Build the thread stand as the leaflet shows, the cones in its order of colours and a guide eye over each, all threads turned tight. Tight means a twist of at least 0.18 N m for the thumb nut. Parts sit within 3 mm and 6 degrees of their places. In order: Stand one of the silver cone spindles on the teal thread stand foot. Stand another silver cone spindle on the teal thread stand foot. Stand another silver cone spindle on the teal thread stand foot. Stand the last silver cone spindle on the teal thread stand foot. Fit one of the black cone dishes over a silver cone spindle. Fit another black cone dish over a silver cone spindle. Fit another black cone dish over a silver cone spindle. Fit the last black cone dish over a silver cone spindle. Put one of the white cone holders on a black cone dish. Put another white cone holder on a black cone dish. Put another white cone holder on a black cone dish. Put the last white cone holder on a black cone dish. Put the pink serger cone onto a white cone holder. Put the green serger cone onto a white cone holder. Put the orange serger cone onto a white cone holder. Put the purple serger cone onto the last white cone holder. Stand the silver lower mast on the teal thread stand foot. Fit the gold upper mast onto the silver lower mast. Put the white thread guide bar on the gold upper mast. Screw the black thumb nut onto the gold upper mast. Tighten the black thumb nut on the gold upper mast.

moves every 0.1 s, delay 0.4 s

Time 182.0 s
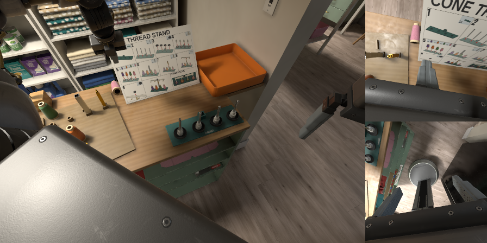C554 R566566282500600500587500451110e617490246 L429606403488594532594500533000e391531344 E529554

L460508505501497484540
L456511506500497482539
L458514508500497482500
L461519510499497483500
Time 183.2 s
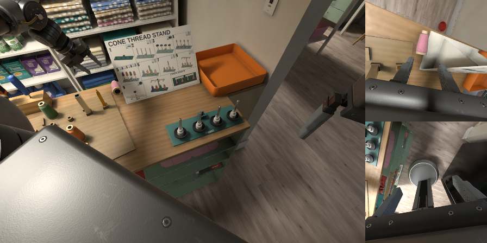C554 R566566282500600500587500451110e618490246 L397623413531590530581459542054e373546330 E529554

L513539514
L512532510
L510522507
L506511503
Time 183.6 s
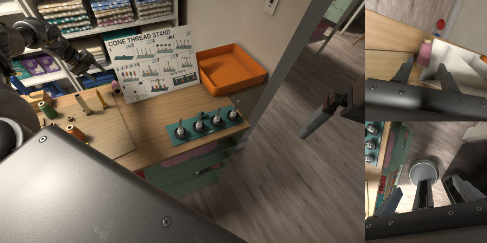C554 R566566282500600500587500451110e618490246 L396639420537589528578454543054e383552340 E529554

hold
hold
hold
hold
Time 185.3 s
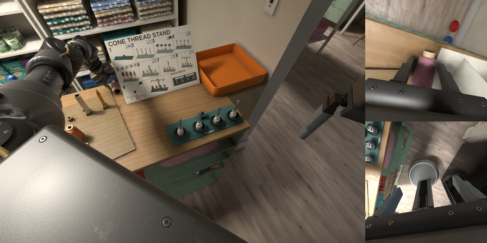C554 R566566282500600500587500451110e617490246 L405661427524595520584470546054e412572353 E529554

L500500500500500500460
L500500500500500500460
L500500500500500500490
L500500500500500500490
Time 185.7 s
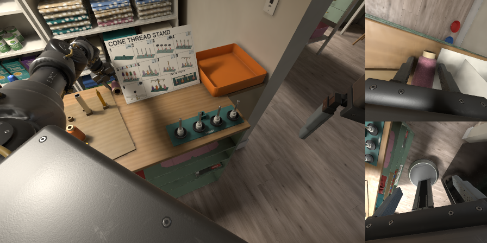C554 R566566282500600500587500451110e618490246 L405662428523595520584471546054e413573353 E529554

L501500500500500500490
hold
hold
hold
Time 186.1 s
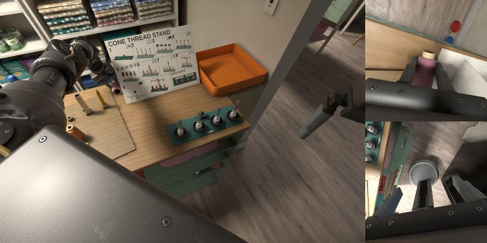C554 R566566282500600500587500451110e618490246 L405662428523595519584471546040e413573353 E529554

hold
L498493498502500497500
L495485496504499494500
L491477494505499491500
L491475492505499490500
L490476492504499490500
L490476491503499492500
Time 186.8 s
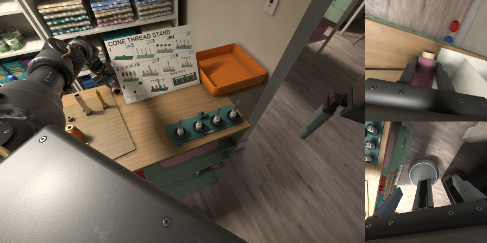C554 R566566282500600500587500451110e617490246 L405661427525595521583468546040e412572353 E529554

L488469489502500496500
L486460485501500500500
L489452480499500503500
L493450475498499505500
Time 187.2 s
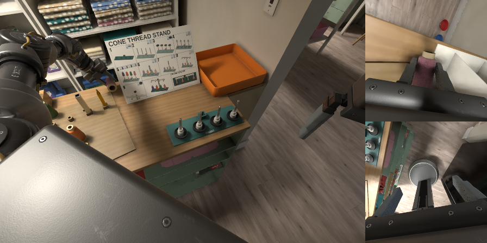C554 R566566282500600500587500451110e618490246 L401652425535589527578456544040e396564348 E529554

L500451472497499507500
L507454469496499509500
L517462466494498510500
L525471462492496510500
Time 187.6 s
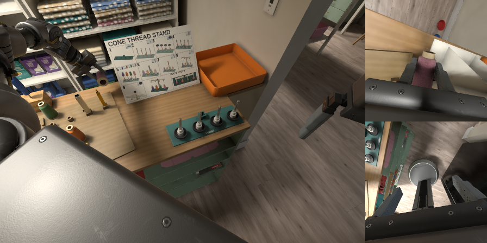C554 R566566282500600500587500451110e618490246 L397636419535589528578456544040e384553340 E529554

L532481460492494510500
L536490459492492509500e502492500
L540498460492492507500
L542504461491491506500
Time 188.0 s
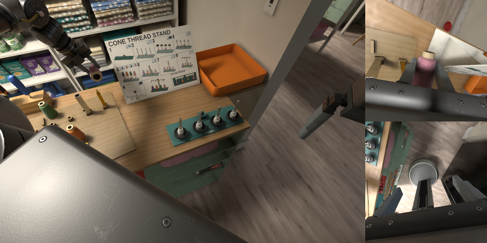C554 R566566282500600500587500451110e618490246 L400620407524594525581467549040e374546330 E529554

L541510461492491506500
L541514462493491506500
L540519462494491505500
L538523462494491504500
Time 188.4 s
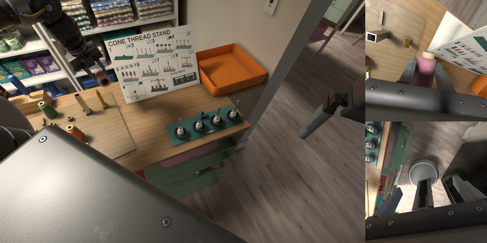C554 R566566282500600500587500451110e618490246 L414616391511598517578481559040e373544329 E529554

L536527463495491504500e525497522
L534530465496492503500
L532535468497493503500
L529540470498493502500
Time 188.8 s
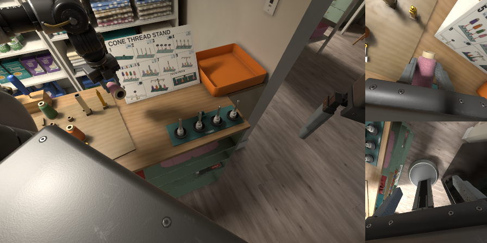C554 R566566282500600500587500451110e618490246 L429622377502599510572491569040e379542335 E529554

L525544474499494502500
L521547478499496501500
L515547484e525521514
L510544489500499500500e519521510
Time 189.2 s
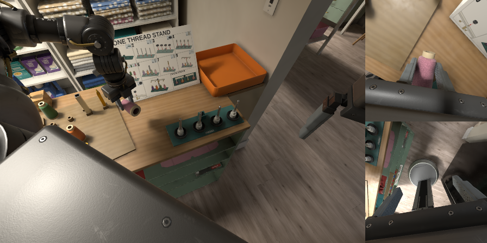C554 R566566282500600500587500451110e617490246 L442634364497600506564498577040e389542344 E529554

L506533493
L503523495
L501512498
hold
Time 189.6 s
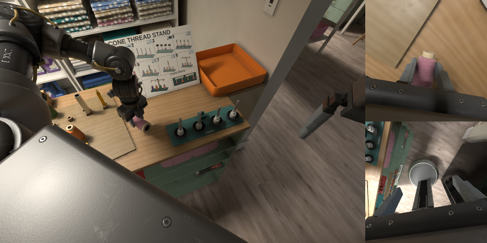C554 R566566282500600500587500451110e617490246 L449652356494600504561500580040e401550351 E529554

hold
hold
L500500500
L500502500
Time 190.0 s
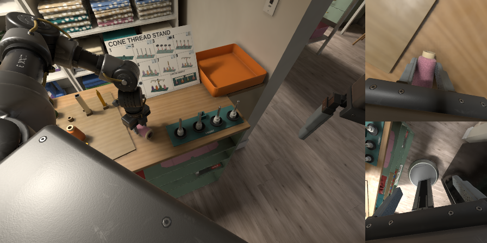C554 R566566282500600500587500451110e618490246 L450661355495600505560500580040e405556353 E529554

L500503500499500500500
L500504500
L500503500
hold
L500500500
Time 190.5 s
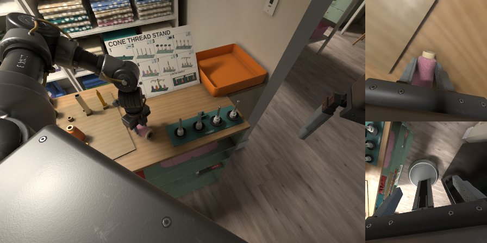C554 R566566282500600500587500451110e618490246 L450661355495600505560500580040e405556353 E529554

hold
hold
hold
hold
hold
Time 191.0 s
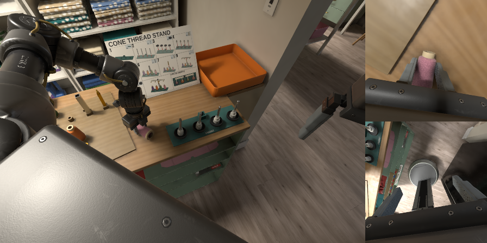C554 R566566282500600500587500451110e618490247 L450662355495600504560500580040e405557353 E529554

L500500499500500500510
hold
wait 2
R501500499 L500500500499500498500
R502500499e500497495 L500500500497500496500
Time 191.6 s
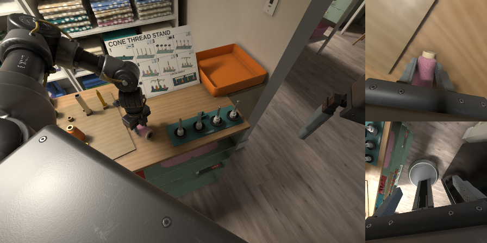C554 R566566282500600500587500451110e618490246 L450662355495600504560500580040e405557353 E529554

R504500497e500494491 L500500500494500492500
R507500495e502493488 L500500500491500488500
R510499493e504493484 L501500499489499485500
R513500492e504492481 L501500499489499484500
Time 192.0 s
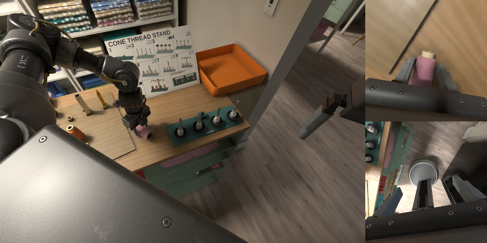C554 R566566282500600500587500451110e618490246 L450662355495600503560500580050e404557353 E529554

R516499491e506494479 L501500499488500484500
R518500490e509498480 L500500500488500484500
R519500490 L501500500488500484500
R519500490e510501481 L501500500489500483500
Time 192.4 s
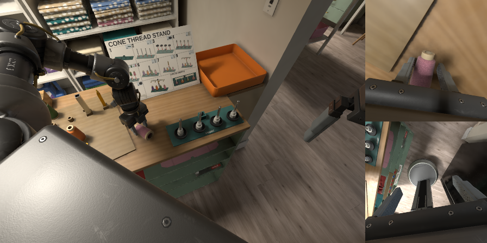C554 R568566281500600500587500451110e618488242 L451662355506600495560500580050e396557348 E529554

R518500490e506497479 L501500499489500484500
R517500490e504496479 L500500499488499484500
R515500491e505498483 L500500500489499485500
R513499493 L500500500490500486500
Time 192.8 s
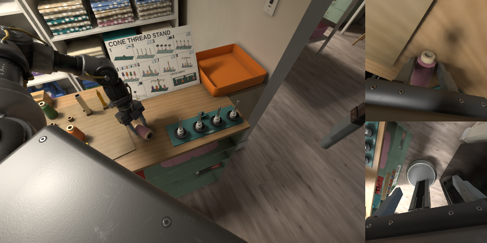C554 R575566277500600500587500451110e622487234 L451662355529593478560501580050e390558344 E529554

R510500495 L501499500492500489500
R507500497 L501500499494500493500
R504500498 L501500500497500496500
L500500500499500498500
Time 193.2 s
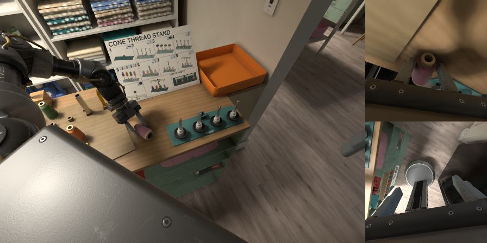C554 R582566274500600500587500451110e624486227 L451662355548580465559500580050e388562343 E529554

R500500499
hold
L500499499500500500460
L500499499500500500460
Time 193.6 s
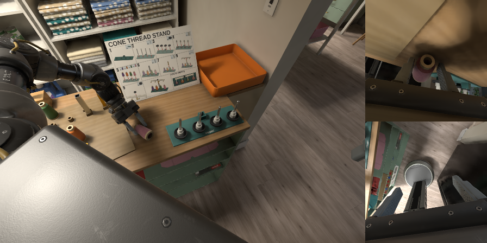C554 R585566272500600500587500451110e626487224 L451662354556571458560500580050e389564343 E529554

L500500500500500500460
L500500500500500500460
L500500500500500500490
L500500500500500500490
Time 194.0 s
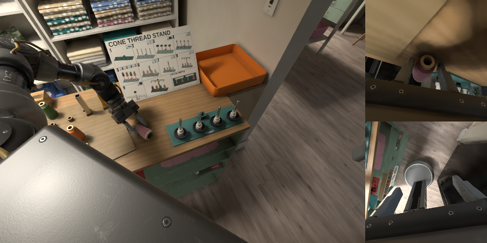C554 R585566272500600500587500451110e626487224 L451662354557571458560500580050e389564343 E529554

L500500500500500500490
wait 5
L502491502501500500500
L505482504502500500500
L513474512507502500500
L522472519511504500500
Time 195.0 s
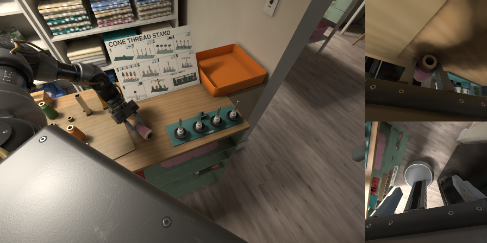C554 R585566272500600500587500451110e626487224 L451662354557571458560500580039e389564343 E529554

L530474525515505501500
L535478528518505501500
L537481529519505502500
L537482528520506502500
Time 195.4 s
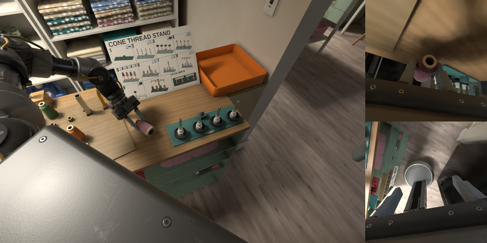C554 R585566272500600500587500451110e626487224 L454656357556573462561495579039e388561342 E529554

L536483524519506502500e519488514
L537483522519506502500
L538483520519506503500
L538483519519506504500
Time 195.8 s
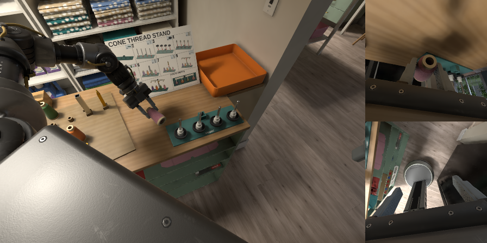C554 R585566272500600500587500451110e626487224 L467647368552582476566479572039e391557345 E529554

L537483518518506504500
L537483515518506505500
L538482513518507505500
L538482510518507506500
